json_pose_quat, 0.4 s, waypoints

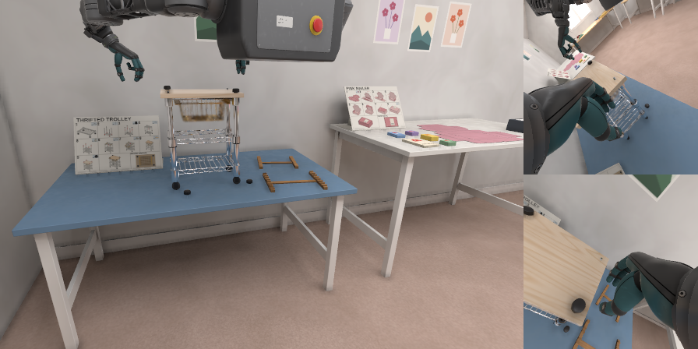R 434 -129 513, 0 0 -100, 95 -32 0, 43, tips 15 18 125, 24 76 125, 6 76 125, -10 40 66. L 615 296 478, 0 -2 -100, 54 84 -2, 41, tips 15 -19 125, 23 -75 126, 6 -75 125, -10 -40 66. Base. Camera -745 534 529, 78 -52 -34, -54 -84 2
{"right": {"position": [0.434, -0.129, 0.513], "rotation": [0.001, 0.812, 0.584, 0.001], "gripper": 0.043, "thumb": [0.015, 0.018, 0.125], "index": [0.024, 0.076, 0.125], "middle": [0.006, 0.076, 0.125], "ring": [-0.010, 0.040, 0.066]}, "left": {"position": [0.615, 0.296, 0.478], "rotation": [0.004, 0.283, 0.959, -0.009], "gripper": 0.041, "thumb": [0.015, -0.019, 0.125], "index": [0.023, -0.075, 0.126], "middle": [0.006, -0.075, 0.125], "ring": [-0.010, -0.040, 0.066]}, "base": [0.000, 0.000, 0.000]}

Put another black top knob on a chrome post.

{"right": {"position": [0.415, -0.190, 0.358], "rotation": [0.004, 0.816, 0.578, 0.000], "thumb": [0.015, 0.018, 0.124], "index": [0.024, 0.075, 0.125]}, "left": {"index": [0.023, -0.074, 0.126]}}
